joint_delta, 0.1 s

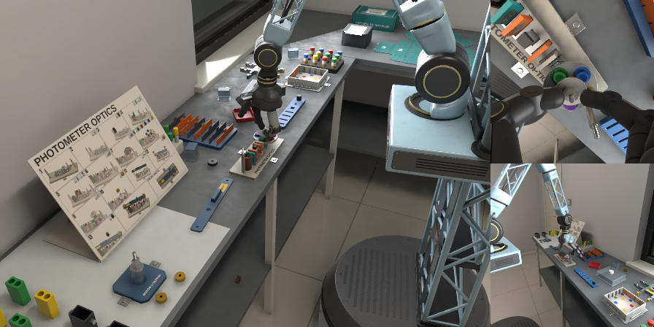R joints 4 28 3 131 -12 19 60, 549 -24 65, 4 -5 -100, 64 -76 6, 18, tips 0 -22 158, 30 115 165, 0 20 160, -30 113 166. Torso joints 494. Base. Camera 255 1297 888, 22 -79 -58, -97 -25 -1

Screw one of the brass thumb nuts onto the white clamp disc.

R501498501500501502499501t500500500i500508493m500500500r500510492 B500500500
